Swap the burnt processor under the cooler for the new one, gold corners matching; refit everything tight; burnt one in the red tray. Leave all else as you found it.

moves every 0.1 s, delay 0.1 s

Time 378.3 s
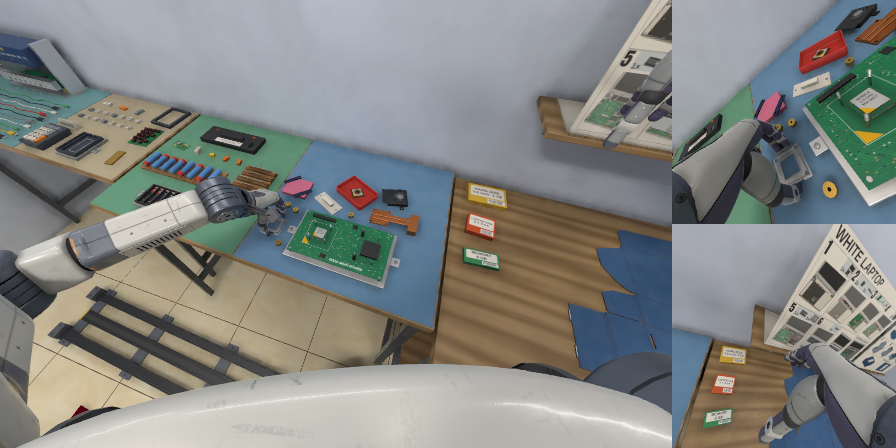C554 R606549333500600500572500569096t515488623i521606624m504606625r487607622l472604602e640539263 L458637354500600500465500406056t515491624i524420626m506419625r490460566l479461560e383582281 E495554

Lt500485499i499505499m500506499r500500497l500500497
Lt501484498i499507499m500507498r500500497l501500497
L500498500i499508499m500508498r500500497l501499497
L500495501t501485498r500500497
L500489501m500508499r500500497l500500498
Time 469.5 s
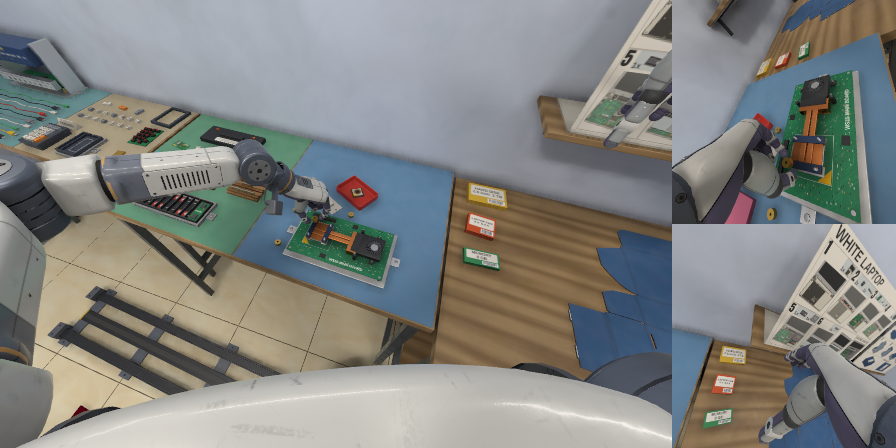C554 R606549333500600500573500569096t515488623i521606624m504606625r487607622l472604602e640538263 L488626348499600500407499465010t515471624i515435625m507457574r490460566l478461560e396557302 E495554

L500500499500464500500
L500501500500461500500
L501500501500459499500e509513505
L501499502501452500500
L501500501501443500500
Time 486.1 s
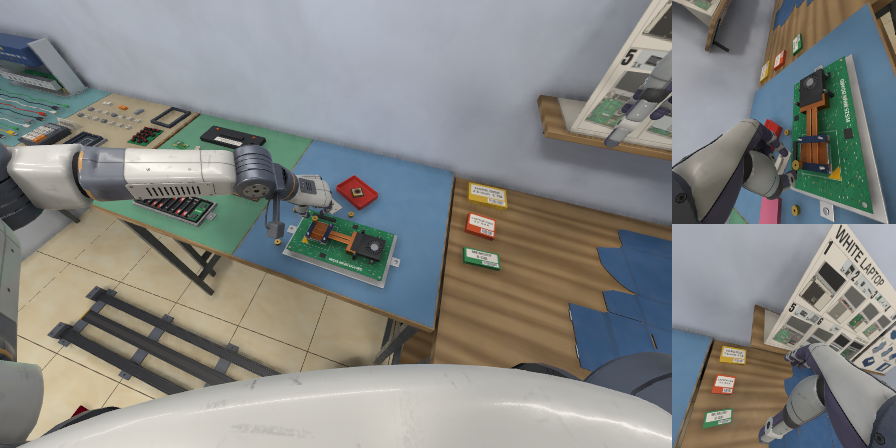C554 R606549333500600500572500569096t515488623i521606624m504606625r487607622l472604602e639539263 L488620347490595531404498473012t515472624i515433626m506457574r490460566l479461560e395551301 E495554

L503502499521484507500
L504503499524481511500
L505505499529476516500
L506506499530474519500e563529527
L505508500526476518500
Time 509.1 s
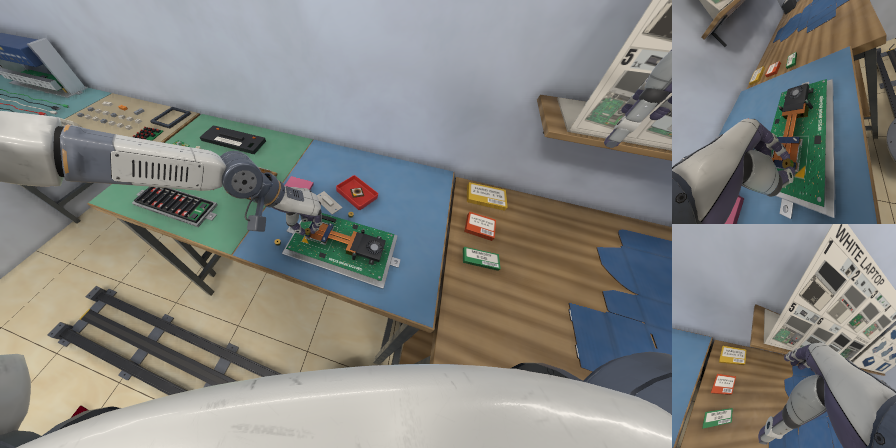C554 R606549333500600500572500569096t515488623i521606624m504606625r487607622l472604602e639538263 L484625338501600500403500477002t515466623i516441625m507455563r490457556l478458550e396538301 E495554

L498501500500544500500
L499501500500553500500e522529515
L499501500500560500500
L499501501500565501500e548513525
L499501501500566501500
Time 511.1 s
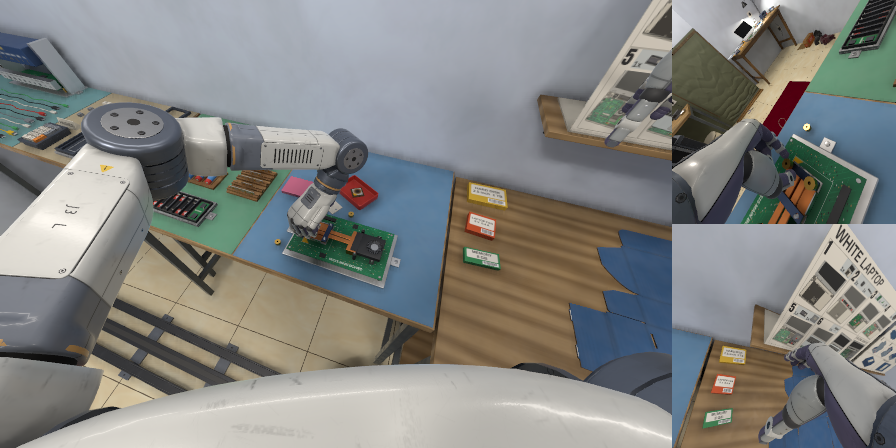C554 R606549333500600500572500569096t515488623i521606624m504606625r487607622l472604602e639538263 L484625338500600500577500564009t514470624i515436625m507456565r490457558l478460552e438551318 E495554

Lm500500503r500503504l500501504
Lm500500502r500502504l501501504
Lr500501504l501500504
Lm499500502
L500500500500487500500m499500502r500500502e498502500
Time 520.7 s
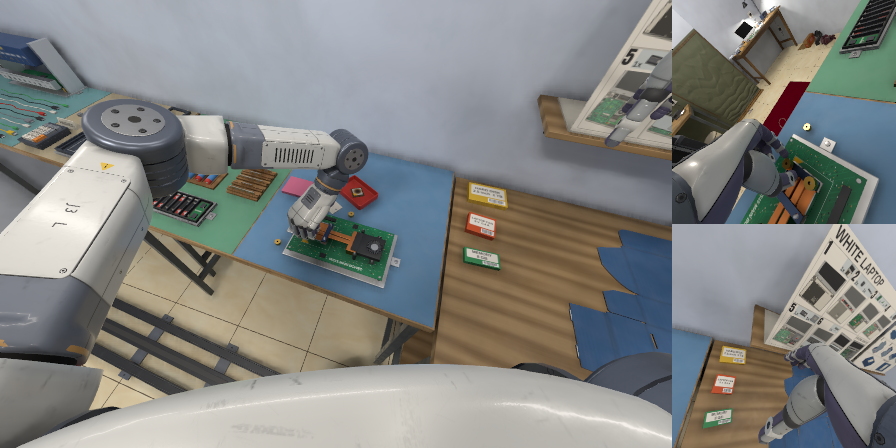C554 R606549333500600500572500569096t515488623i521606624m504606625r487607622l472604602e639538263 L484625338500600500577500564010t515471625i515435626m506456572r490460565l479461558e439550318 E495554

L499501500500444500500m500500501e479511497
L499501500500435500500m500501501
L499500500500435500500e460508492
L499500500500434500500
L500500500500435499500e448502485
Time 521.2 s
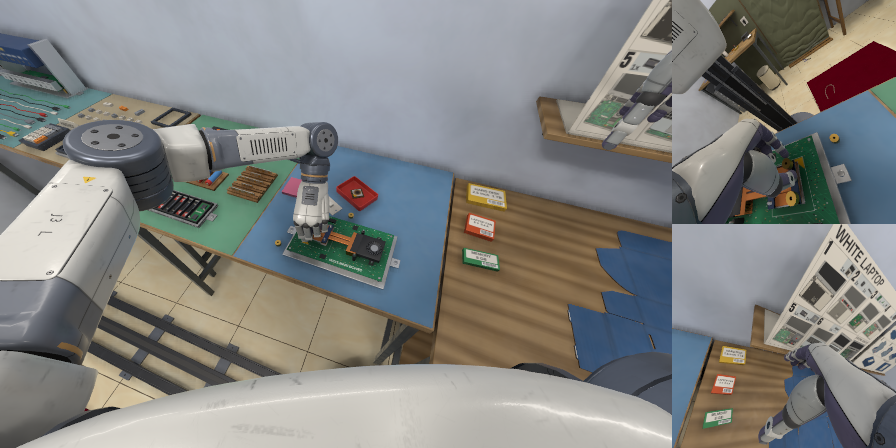C554 R606550333500600500573500569096t515488623i521606624m504606625r487607622l472604602e640539263 L484626338499600500502500600010t515471625i515435626m506457574r490460566l478461560e428556316 E495554

L500500500500434499500
L499499500501434499500e444492476
L499499500501434499500
L500499500501439499500e458481476
L501499499500449498500
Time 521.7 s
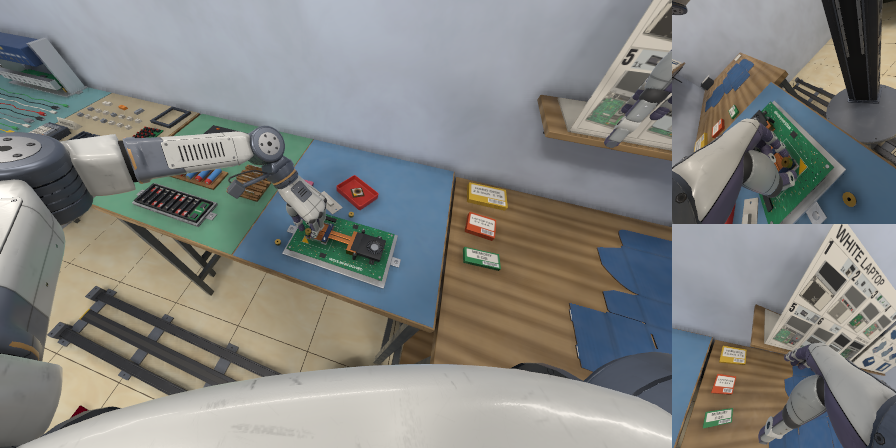C554 R606549333500600500572500569096t515488623i521606624m504606625r487607622l472604602e640538263 L484625338499600500411499546010t515471625i515435626m506457574r490460566l478461560e402554306 E495554

L501499499501457499500e484468488
L501500499500462499500e499460496
L501499500500470499500
L501499500500477500500e517457504
L500500499500481500500e519464504
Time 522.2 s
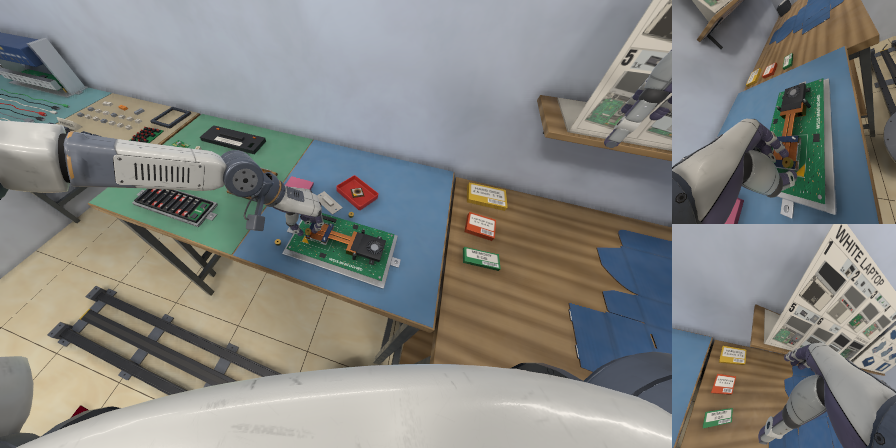C554 R606549333500600500572500569096t515488623i521606624m504606625r487607622l472604602e640538263 L484625338500600500403500475010t515471625i515435626m506457574r490460566l478461560e396538301 E495554

L500500499500482500500e512477502
L500500498499483500500
L500500500500482500500e483523495
L500500500500479500500e477540493
L499501501500468500500e478555493
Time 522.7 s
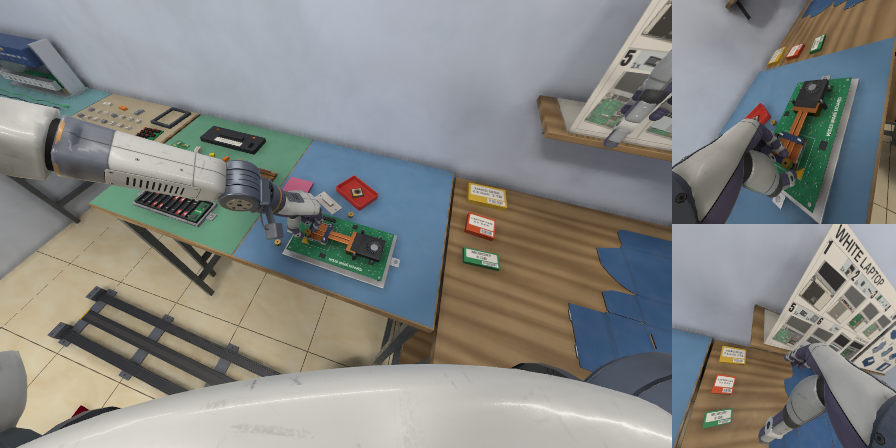C554 R606549333500600500572500569096t515488623i521606624m504606625r487607622l472604602e639538263 L484625338500600500415500447010t515471625i515435626m506457574r490460566l478461560e398532302 E495554

L500500501500457500500
L500500502500446500500
L501499501501439500500e529526520
L501500501501435500500
L501500501500435501500e552517528
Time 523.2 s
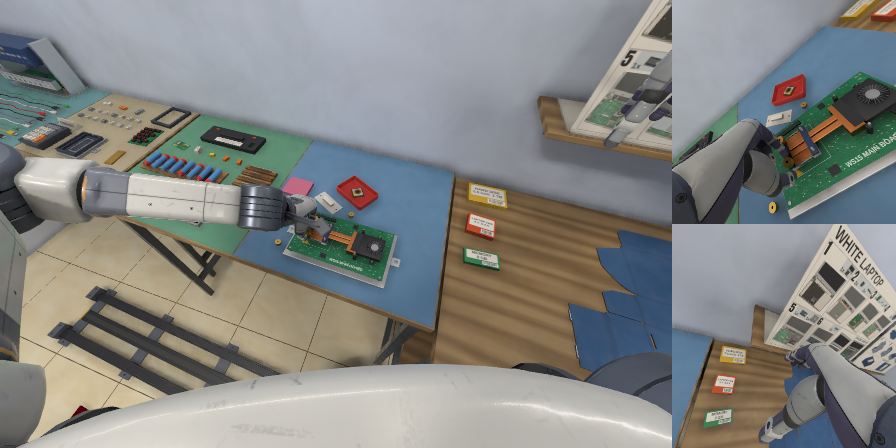C554 R606549333500600500573500569096t515488623i521606624m504606625r487607622l472604602e640538263 L484626338501600499475499403010t515471625i515435626m506457574r490460566l478461560e398553303 E495554

L501501500499434501500e557516526
L501500499499434501500e560499524
L501501499499434501500e556494519
L500500500499434502500e550487514
L500500499499448502500t500494500i500506500e538485509
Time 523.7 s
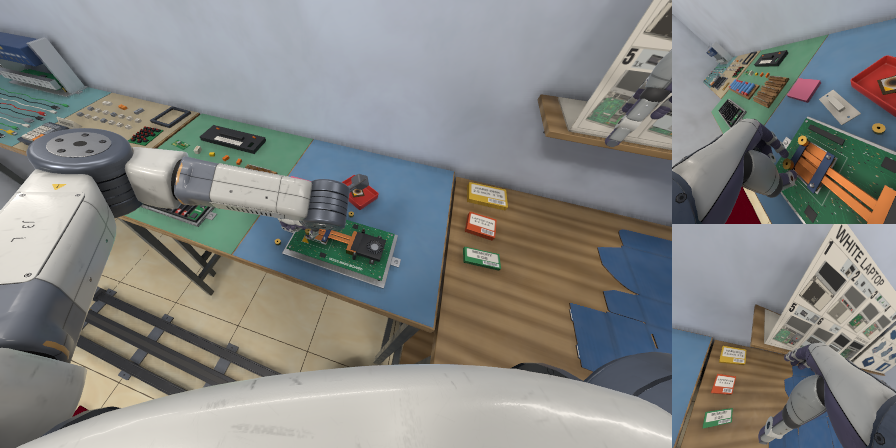C554 R606548333500600500572500569096t515488623i521606624m504606625r487607622l472604602e639538263 L484625338502600500575499434010t515471625i515435626m506457574r490460566l478461560e422557315 E495554

L500499499500471501500
Lt500494500i500507500
Lt500497499i500504499
L500500500499500500500t501493498i501506498r500500499l501500499
Lt501488496i502510496m500500497r500500497l501500497
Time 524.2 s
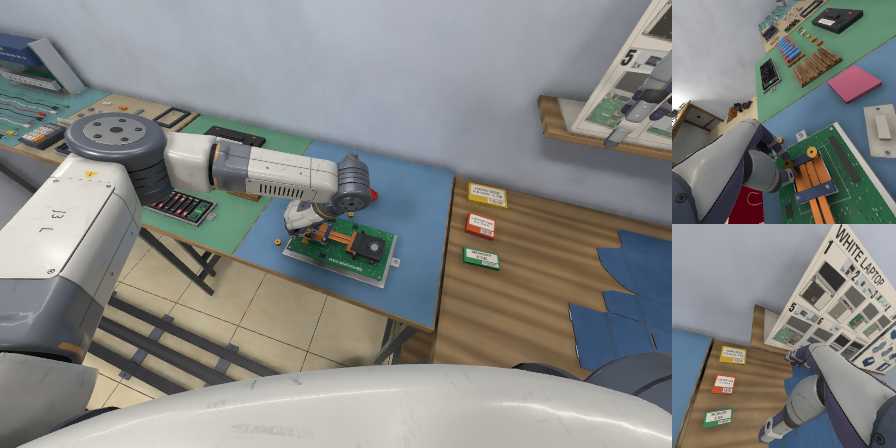C554 R606549333500600500572500569096t515488623i521606624m504606625r487607622l472604602e640538263 L484625338500600500597500476004t515468625i515440626m506457574r490460566l478461560e432554317 E495554

Lt501485495i502512496
L500500500t501487496m500500497r500500497l501500497
Lm500500497r500500497
Lm500500497r500500497l500500498e497509499
Lm500500497r500500497l500500498e496519498
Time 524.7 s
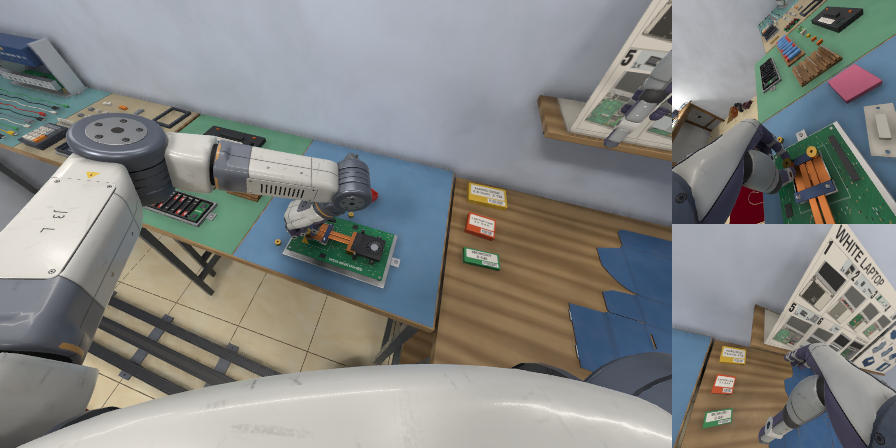C554 R606549333500600500572500569096t515488623i521606624m504606625r487607622l472604602e640538263 L484625338500600500597500476002t515466625i516441626m507457570r490460562l479461556e432554317 E495554

L500500501500509500500
L500500501501532500500m500500497r500499497l500499498e485490498
L500500500501553500500
L499500500500563500500t503488496m500500497l500499498e463473492
L499500500500566500500m500500497r499499499
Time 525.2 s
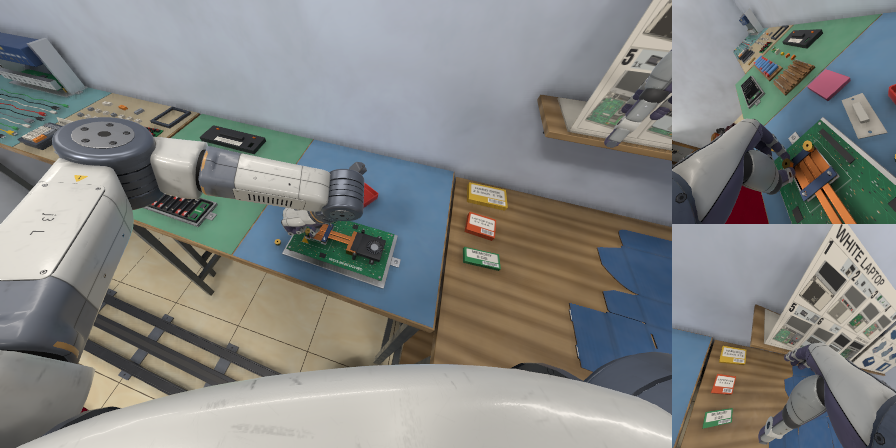C554 R606549333500600500572500569096t515488623i521606624m504606625r487607622l472604602e639538263 L484625338500600500582500443002t514466624i516441626m507456566r491459558l479460553e426554316 E495554

L500499500500566500500
L500500499500566500500m500499498r499499499l500499499
L500500499500566500500e450481474
L500500499500565499500
L500500499499560499500t501488497r500499499e476472481
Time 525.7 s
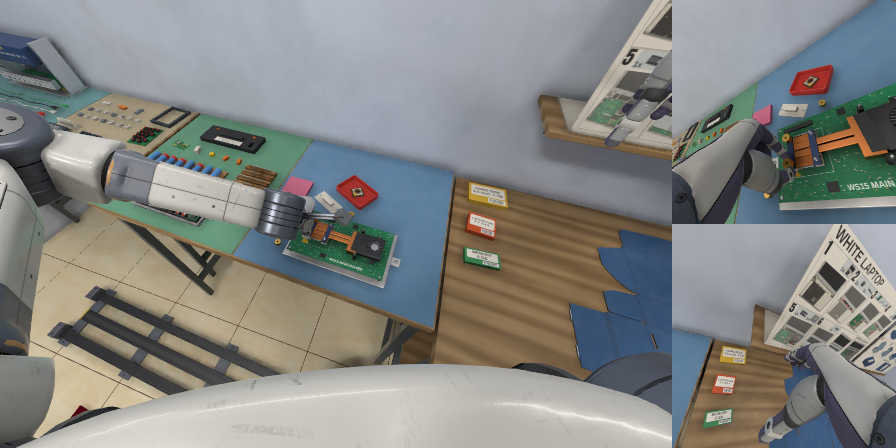C554 R606549333500600500572500569096t515488623i521606624m504606625r487607622l472604602e640538263 L484625338499600500484500401003t516466624i516441626m507455562r490458556l478459551e404544307 E495554

L500500499499555499500
L500500499500539499500
L500500500500522499500e513471501
L500500500499511499500
L500500500499509499500
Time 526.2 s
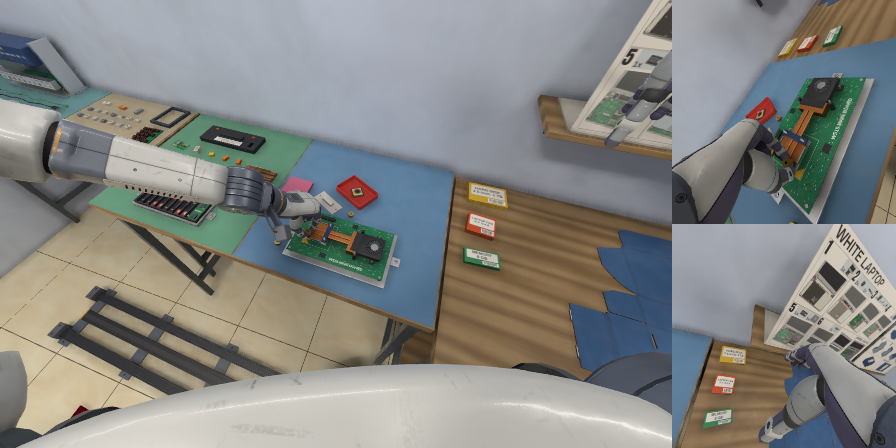C554 R606549333500600500572500569096t515488623i521606624m504606625r487607622l472604602e639538263 L484625338500600501419500441002t515465624i515440626m507455562r490457556l478458551e400529302 E495554

L501500499499509500500
L500500500500509500500
L500500502501508500500e512489502
L500500501501508500500e488513499
L500500500500508500500e475528497
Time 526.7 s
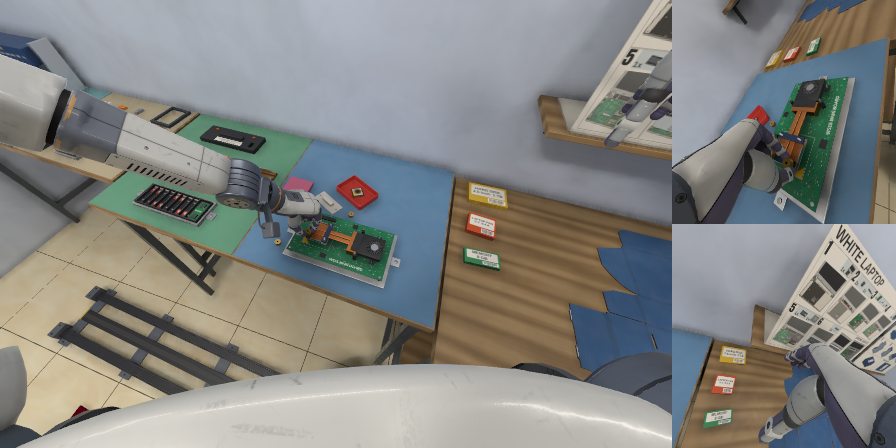C554 R605549333500600500573500569096t515488623i521606624m504606625r487607622l472604602e639538263 L484625338500600500411500454003t515466625i516441626m507455562r490457556l478458551e409519303 E495554

L499500500499509500500
L500500500499510500500
L500500499500510500500
L499500499501510500500
L499500499500509500500
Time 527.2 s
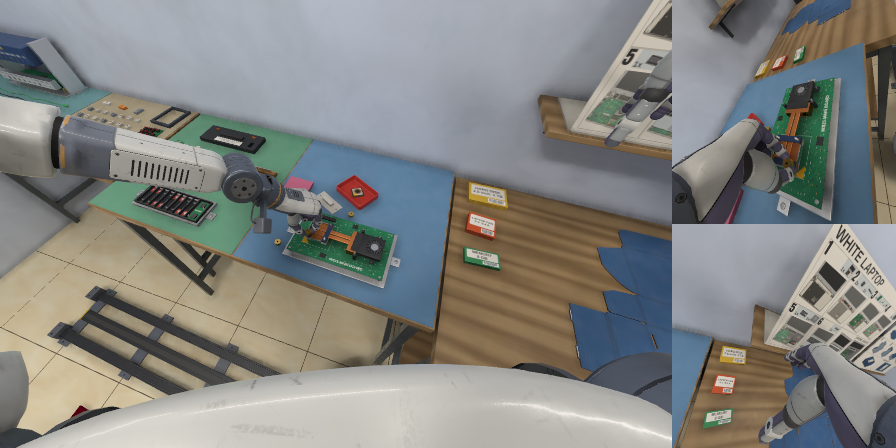C554 R606549333500600500572500569096t515488623i521606624m504606625r487607622l472604602e639538263 L484625338500600500405500468003t515466625i516441626m507455562r490457556l478458551e399532302 E495554

L499500500500515501500e488531497
L499500500500527501500
L499500500500538500500
L499501500500547500500
L500501500500556500500e530523519
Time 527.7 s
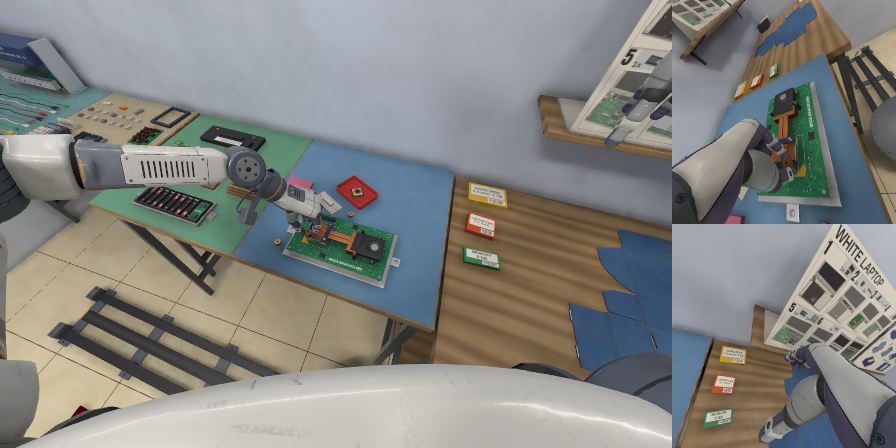C554 R606549333500600500572500569096t515488623i521606624m504606625r487607622l472604602e640538263 L484625338500600500400500504002t515465625i515440626m507455562r490457556l478458551e395548302 E495554

L500501500500562500500
L500500500500565500500e552509526
L499500499500566500500
L499500499500566501500e557498521
L499501499500566501500
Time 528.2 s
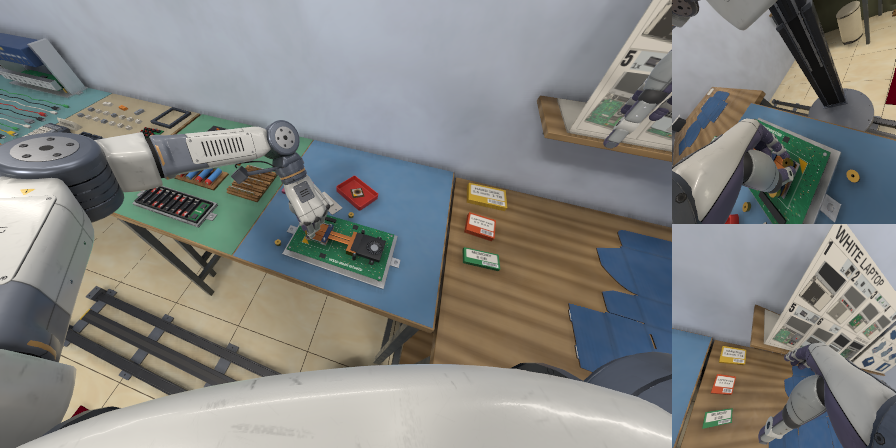C554 R606549333500600500573500569096t515488623i521606624m504606625r487607622l472604602e640538263 L484626338501600500451500587002t515465625i515440626m507455562r490457556l478458551e415557312 E495554

L500500500500566501500e549493512
L499500499500566501500
L499500499501566501500e530487505
L499500500500554501500t500494498i501507498
L500500500500531501500t500499500i500501500
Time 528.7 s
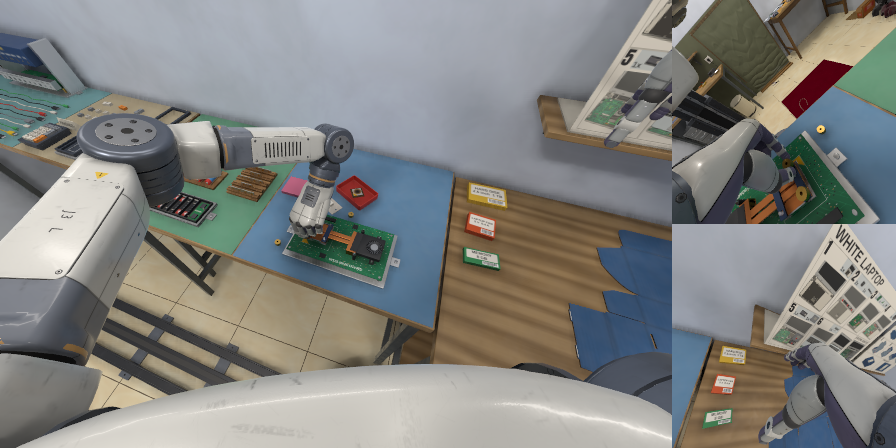C554 R606549333500600500573500569096t515488623i521606624m504606625r487607622l472604602e639538263 L484625338501600500557499582003t515466625i516441626m507455562r490457556l478458551e436553317 E495554

Lt500501500i500497500
Lt500503500i499496500
Lt500505499i499494499m500500502r500501502l500501501
Li500496499m500500504r500501504l500501504
Lt501502500i500498500m500501508l500501503
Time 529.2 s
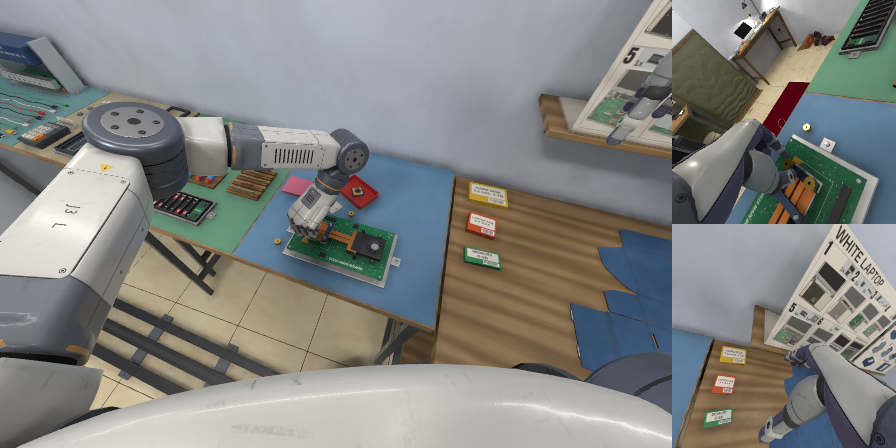C554 R606548333500600500572500569096t515488623i521606624m504606625r487607622l472604602e640538263 L484625338500600500577500563009t515470625i515437626m507455563r490458556l478459551e438551318 E495554

Lm500501505r500501506l501501505
Lt500499500i500501500
Lm499500502r500501505l500500503
Lr500500502l500500502
Lm500500502r500500502
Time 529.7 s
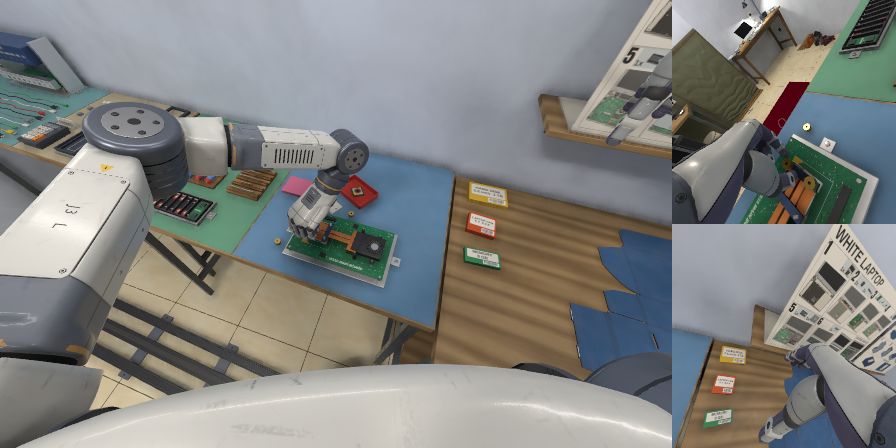C554 R606548333500600500572500569096t515488623i521606624m504606625r487607622l472604602e639538263 L484625338500600500577500564011t515472624i515435625m507457570r490460564l478460557e438551318 E495554

Lm500500502
L500500500500498500500m500500502l501500501
L499500500500478500500m500500502e494502499
L499500500500454499500m500500502
L499500501500438499500e474510496
L499501500499435500500
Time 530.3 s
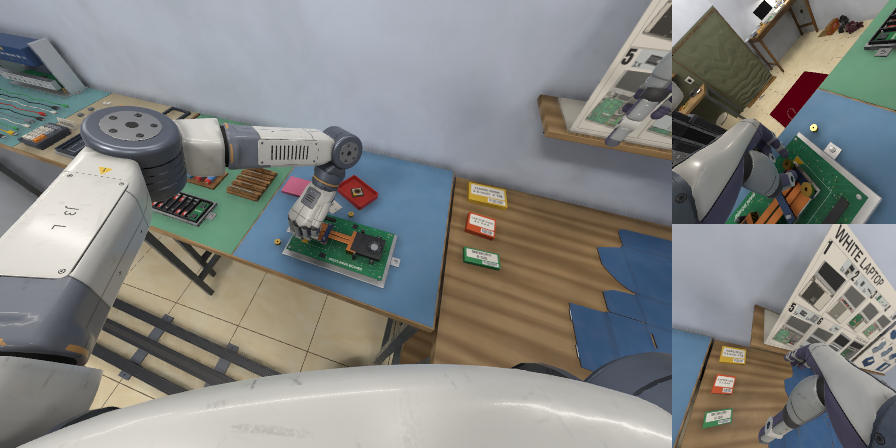C554 R605549333500600500573500569096t515488623i521606624m504606625r487607622l472604602e639538263 L484625338500600501556499583010t515471624i515435625m506457573r490460566l479460559e436553318 E495554

L500500500499434500500l500501500e457507490
L500500500500434499500
L500499500501434500500e446500483
L499499500500434499500
L499499500500435499500e445491474
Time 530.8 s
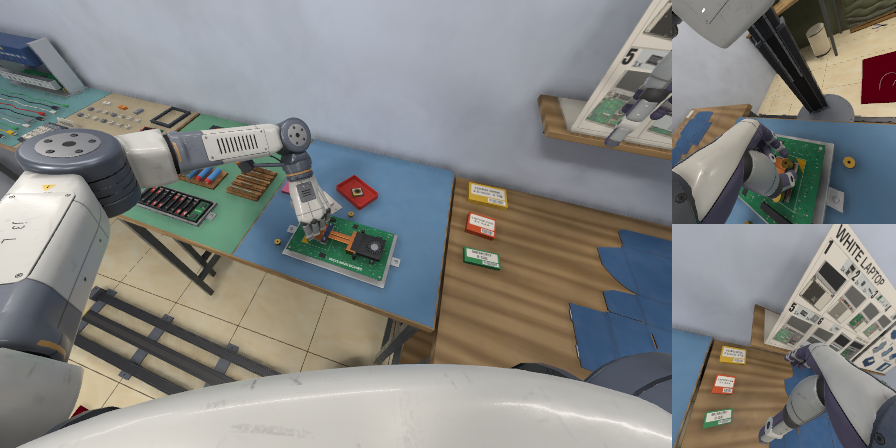C554 R606549333500600500572500569096t515488623i521606624m504606625r487607622l472604602e639538263 L484625338499600500450499587010t515471624i515435625m506457574r490460566l479461559e415557312 E495554

L500500500500435499500
L501499499501442499500e463478478
L501499499501450499500
L501499499501457499500e493458493
L501500499500465499500
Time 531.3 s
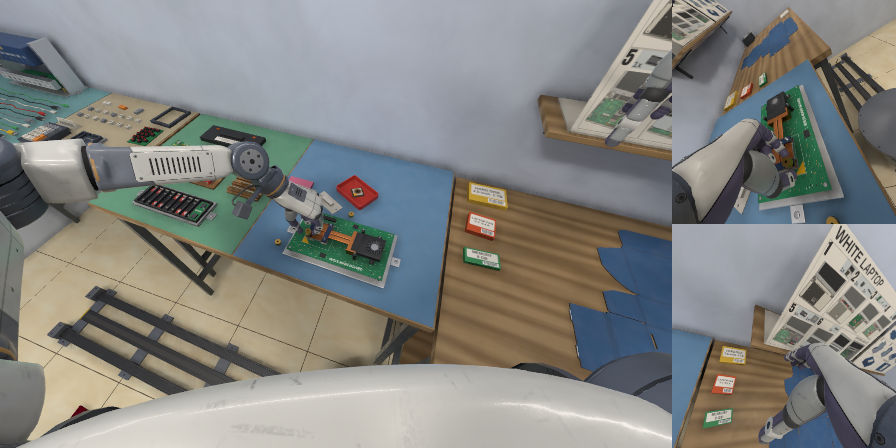C554 R606549333500600500572500569096t515488623i521606624m504606625r487607622l472604602e640538263 L484626338499600500400499504010t515471624i515435625m506457574r490460566l479461559e395549302 E495554

L501499500501473499500
L500500500500478500500e516463503
L500499499500480500500e510476501
L500499499499480500500
L500500499499479500500
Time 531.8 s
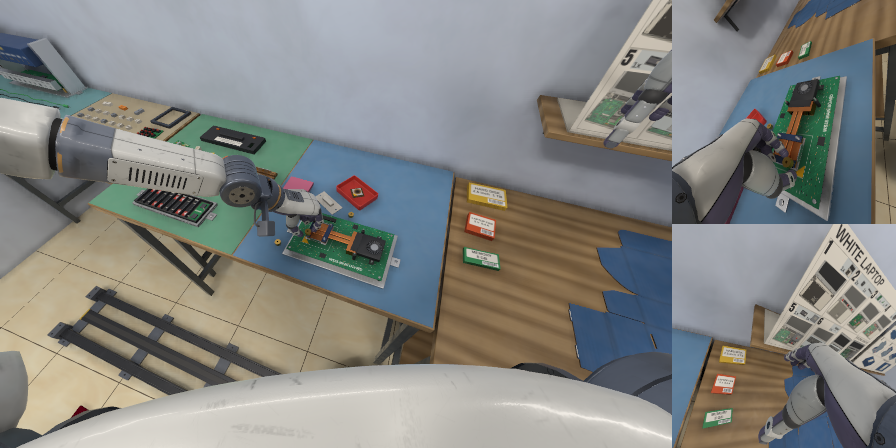C554 R606549333500600500573500569096t515488623i521606624m504606625r487607622l472604602e639538263 L484625338500600500409500458010t515471624i515435625m506457574r490460566l479461559e399531302 E495554

L500500500500475500500
L500501501500466500500
L500500502501456500500e497536503
L500500502501448500500
L501500501501441500500e529525521
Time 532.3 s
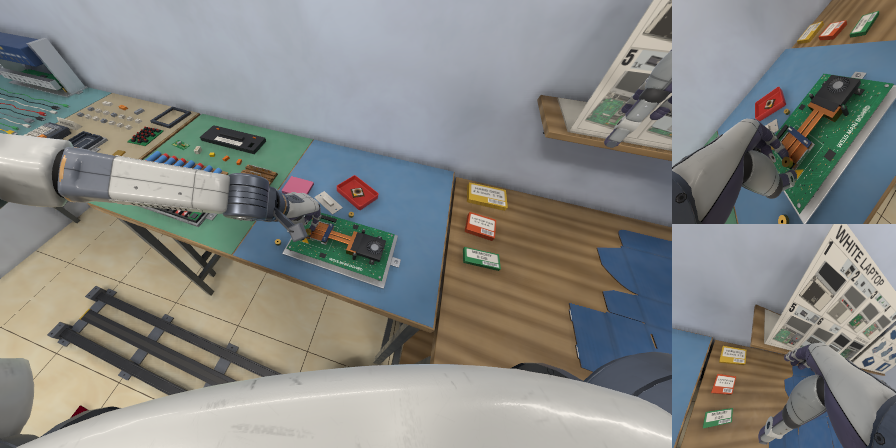C554 R606549333500600500572500569096t515488623i521606624m504606625r487607622l472604602e640538263 L484625338500600499441499419010t515471624i515435625m506457574r490460566l479461559e395544301 E495554

L501500500500436500500
L501500500500434500500e553520527
L501501500500434501500
L501501500499434501500e557510521
L501501499499435501500e551504516
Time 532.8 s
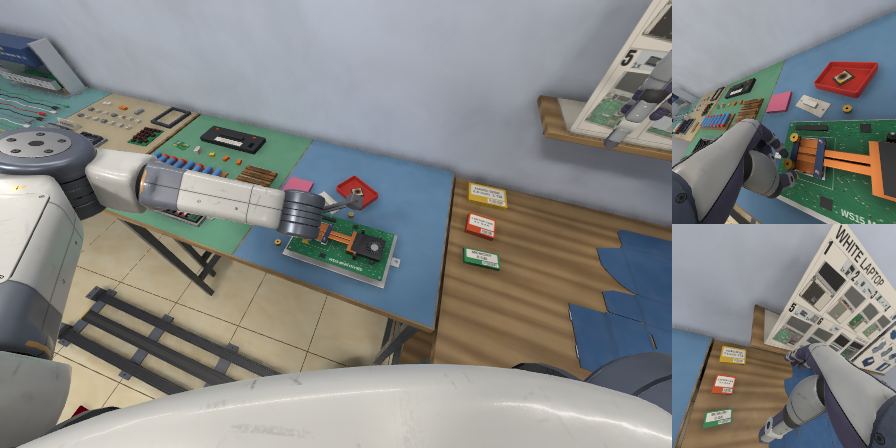C554 R606549333500600500573500569096t515488623i521606624m504606625r487607622l472604602e640538263 L484625338501600501542500409010t515471624i515435625m506457574r490460566l479461559e413556311 E495554

L500499500499434501500t501499500e548489513
L501500499499449501500t500495500i500504500e538485509
L501499500499473501500
Lt500496500i500504500
L499499500t500501500i500504500
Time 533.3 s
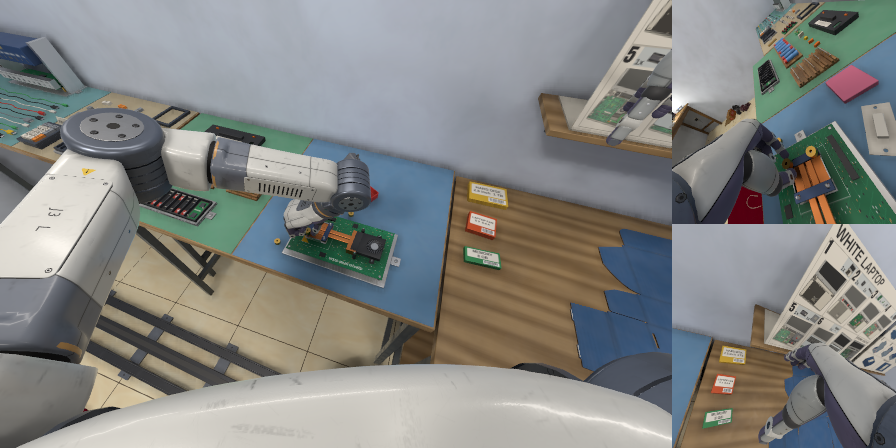C554 R606548333500600500572500569096t515488623i521606624m504606625r487607622l472604602e639538263 L484624338500600500597500476005t515468624i515438625m506457574r490460566l479461559e432552317 E495554

Li500505500
Lt500496499i500502499
Lt501490497i501504498m500500499r500500498l500499499
Lt501486496i501508497m500500497r500500497l501500497
Li502509497r500500497l501499497e499504499
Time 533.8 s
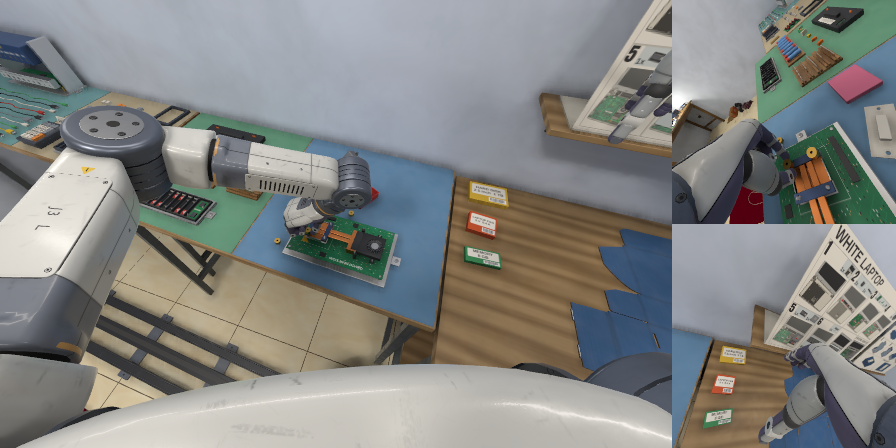C554 R606547333500600500572500569096t515488623i521606624m504606625r487607622l472604602e639538263 L484624338500600500597500476004t515468624i516440625m506457574r490460566l479461559e432552317 E495554

Li502510497m500500497r500500497e498511499
Lm500500497r500500497l501500498e496518498
L499500500501513500500m500500497r500500497l500500498
L500500500501537500500t501490497i501508497m500500497r500500497l500500498e481489497
L500500500500557500500m500500497r500499497l500500498
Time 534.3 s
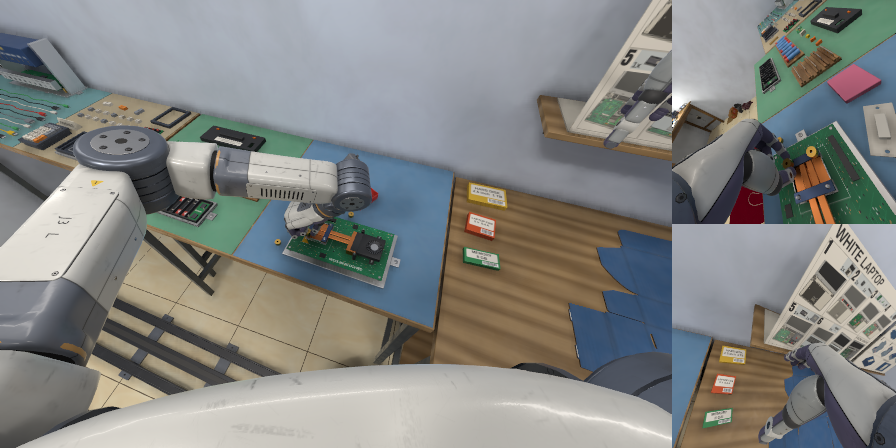C554 R606549333500600500573500569096t515488623i521606624m504606625r487607622l472604602e639538263 L484625338500600500596500472003t515467624i516441625m506456569r490460561l479460555e430558316 E495554

L499499499500565500500i500506498m500500497r500499497l500499498e463471491
L499500500500566500500t500490497i501508498m500500497l500499498e454480486
L499500500500566500500t499489497i501509497m500500497r500499498
L499500500500566500500m500499498l500499499e448482476
L499499499500566499500r499499499
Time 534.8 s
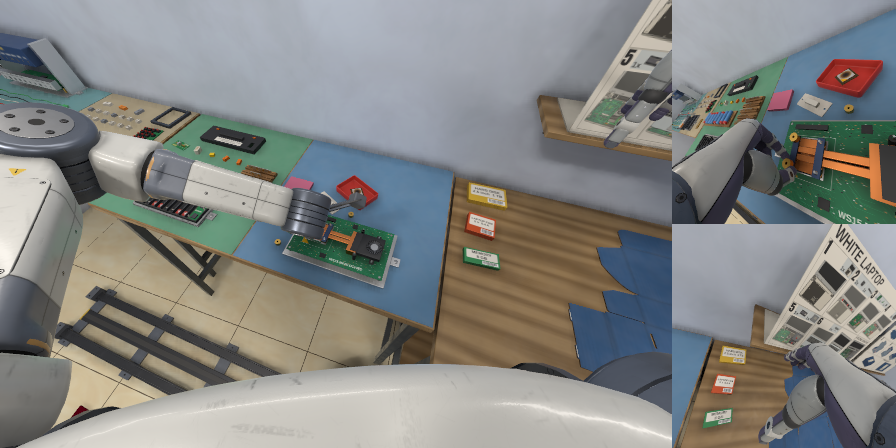C554 R605549333500600500572500569096t515488623i521606624m504606625r487607622l472604602e639538263 L484626338499600499525500403002t517466624i516441625m507456564r490459557l478459552e412548311 E495554

L502499499500564499500m500499499r499498499e463477476
L505500498499561499500
L507499497499554499500t500494498i502510497e503459494
L509499495499538498500t501498499e515463501
L507499494500520499500
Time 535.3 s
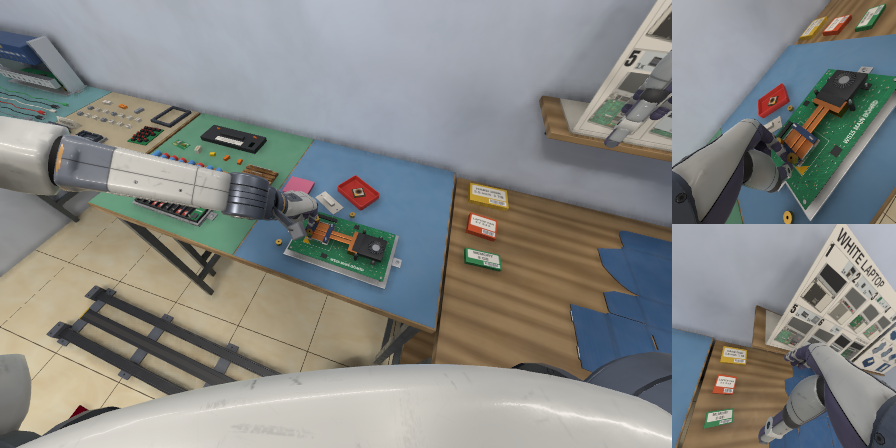C554 R606549333500600500572500569096t515488623i521606624m504606625r487607622l472604602e641538262 L483626339499600500429499429000t514459622i516443624m507455563r490457556l478458551e399534301 E495554

L505499494499511499500t505497499
L503499494499509499500t507495499i501509497
L503500494498509499500t508495499
L503500494499508500500
L503499496500507501500e511490502
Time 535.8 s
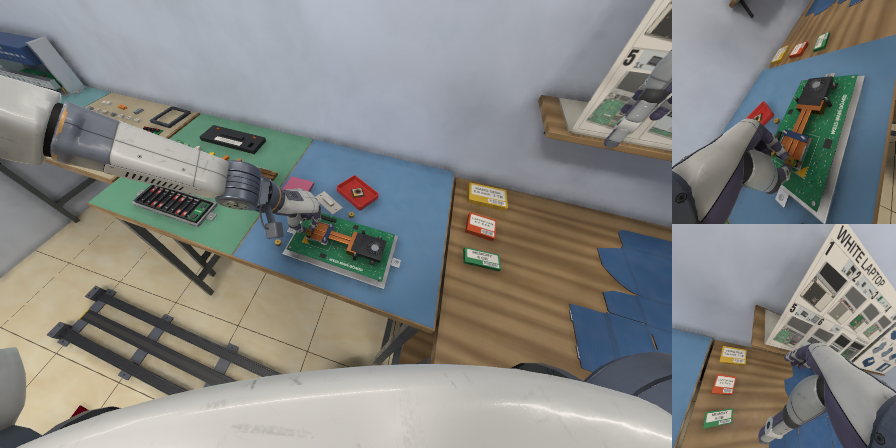C554 R606549333500600500572500569096t515488623i521606624m504606625r487607622l472604602e640538262 L484626339500600501414501449000t511460622i516442625m507455562r490457556l478458551e406522302 E495554

L503500496500507500500e490514500
L502500494499508500500e477527498
L501500494498509500500t508494499e477529497
L502500494498509500500e481526497
L503500494498509500500e484525497
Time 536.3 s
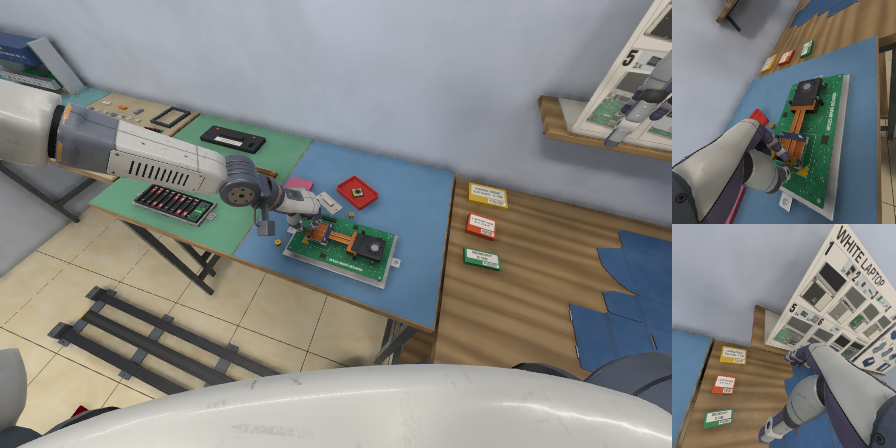C554 R606549333500600500572500569096t515488623i521606624m504606625r487607622l472604602e640538262 L484626339500600502408501462000t512460623i516442625m507455562r490457556l478458551e403527302 E495554

L502500493498509500500e486524497
L501500493498509500500e490523498
L502501493498511500500t508495498e490528498
L502501493498523501500e491540499
L501501493498535501500e499544503
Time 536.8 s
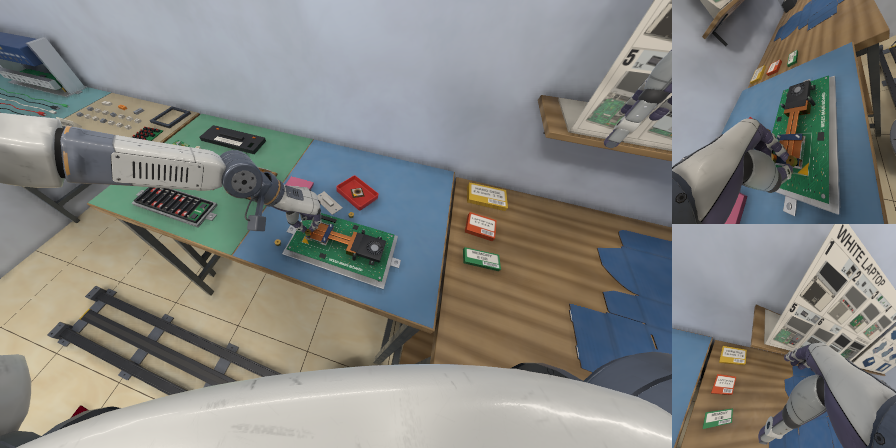C554 R606549333500600500572500569096t515488623i521606624m504606625r487607622l472604602e640538262 L484625339500600502403501477000t513461623i516442625m507455562r490457556l478458551e396539301 E495554

L500501493498545500500e511538509
L500501492498553501500e526527517
L500500492498561501500e539520523
L499501492498566501500t505497499e548514525
L497501492497567501500e554508524
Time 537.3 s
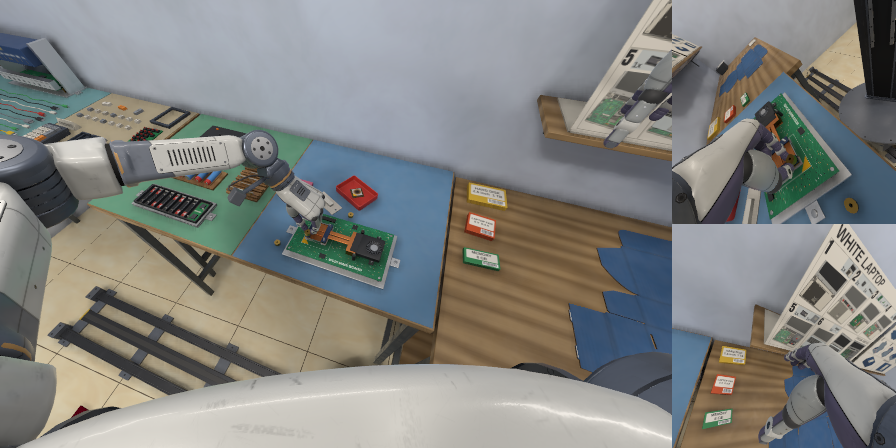C554 R605549333500600500572500569096t515488623i521606624m504606625r487607622l472604602e639538262 L484625339500600502409499542000t515461623i516441625m507455563r490457556l478458551e403554306 E495554

L496501493498567502500e556501521
L495501495498567502500e555499517
L495500497499566502500t506492498e548496512
L496500499499566502500e541493508
L496500500500566502500e534489506
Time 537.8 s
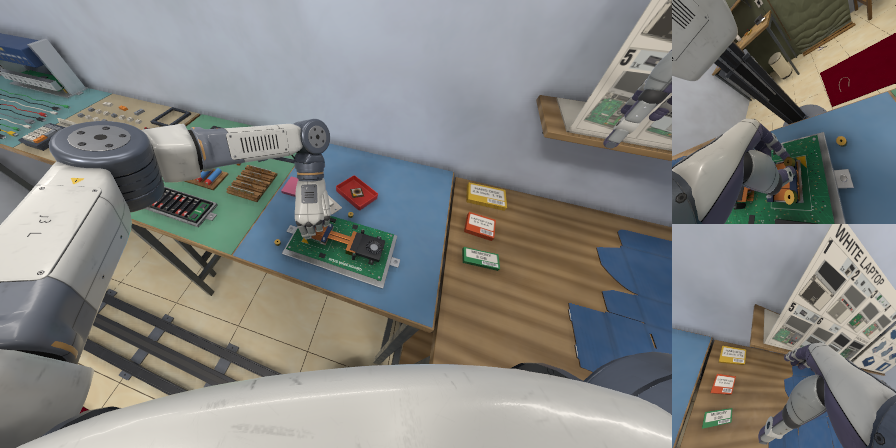C554 R605549333500600500573500569096t515488623i521606624m504606625r487607622l472604602e639538263 L485626338502600501509499600002t515465624i516441625m507455563r490457556l478458551e428556316 E495554

L496500500500560502500t504493498i501507497e523487503
L496500501500539502500t500498499i500502499
L496500502t499502500i500499500
Lt500504500i500497500
Lt501503500i500497500
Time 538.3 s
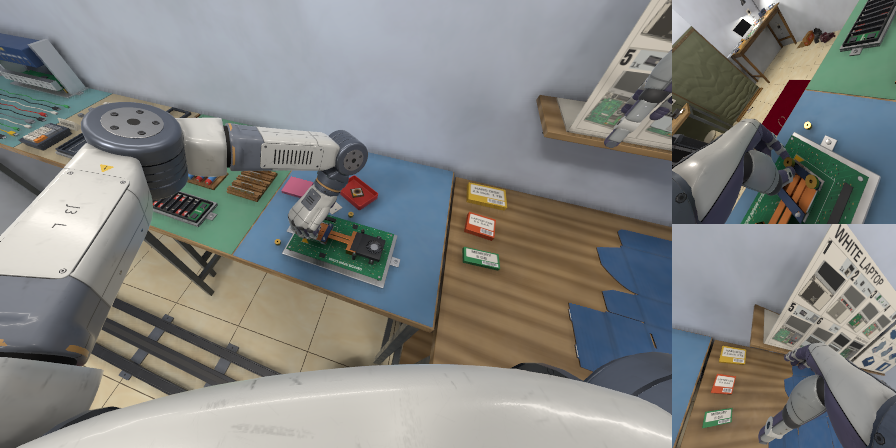C554 R605549333500600500572500569096t515488623i521606624m504606625r487607622l472604602e639538263 L484626338501600500577499563004t514466624i515439625m507455563r490457556l478458551e438551318 E495554

hold
hold
hold
hold
L500500500500496500500
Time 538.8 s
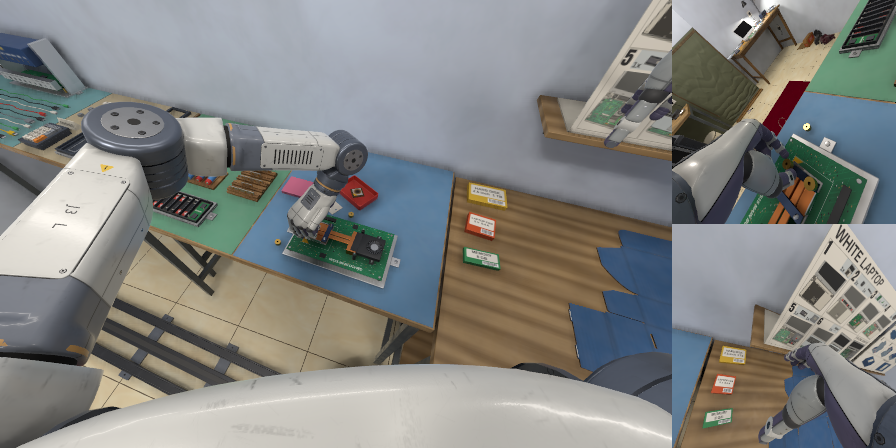C554 R606549333500600500572500569096t515488623i521606624m504606625r487607622l472604602e639538263 L484625338500600500577499564008t515469624i516436625m507455563r490457556l478458551e438551318 E495554

L500500500500476500500
L500500500500452500500e485510498
L499501501500438500500
L499500501499434500500m500500502r500501501l500501501e466510494
L499500500499435499500t500501500r500501502l500500503
